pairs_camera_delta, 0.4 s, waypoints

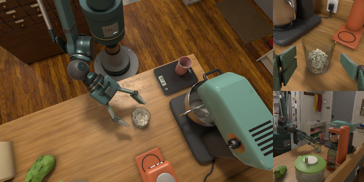R -16 101 710, 71 61 36, -54 79 -28, 116. Camera 806, 1 -32 -95

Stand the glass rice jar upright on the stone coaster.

position x=-43 y=-46 z=-49 rotation rx=-0.1 ry=+0.1 rz=+0.0
